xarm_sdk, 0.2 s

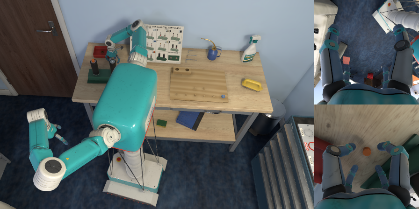R 347 -590 43, 0 1 -100, 0 100 1, 64, tips 0 -39 123, 38 0 123, 0 39 123, -39 0 123. L 291 308 392, 0 1 -100, 1 -100 -1, 126, tips 0 73 123, 73 0 123, 0 -73 123, -73 0 123. Base. Camera -327 734 1552, 12 -55 -83, -97 -26 3
right.set_servo_cartesian([346.7, -589.8, 43.2, 179.5, 0.3, -179.9])
right.set_gripper_position(431)
right.move_thumb(0.0, -38.7, 123.0)
right.move_index(38.5, 0.0, 123.4)
right.move_middle(0.0, 38.6, 122.7)
right.move_ring(-38.6, 0.0, 123.1)
left.set_servo_cartesian([290.9, 307.7, 391.7, -179.6, -0.2, 0.5])
left.set_gripper_position(850)
left.move_thumb(0.0, 72.7, 123.1)
left.move_index(72.8, 0.0, 123.1)
left.move_middle(0.0, -72.8, 123.1)
left.move_ring(-72.8, 0.0, 123.1)
base.move(0.0, 0.0, 0.0)

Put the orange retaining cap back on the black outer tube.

right.set_servo_cartesian([347.2, -589.8, 29.5, 179.5, 0.3, -179.9])
right.set_gripper_position(334)
right.move_thumb(0.0, -28.7, 123.0)
right.move_index(27.5, 0.0, 123.4)
right.move_middle(0.0, 28.7, 122.7)
right.move_ring(-28.6, 0.0, 123.1)
base.move(0.1, 0.0, 0.0)
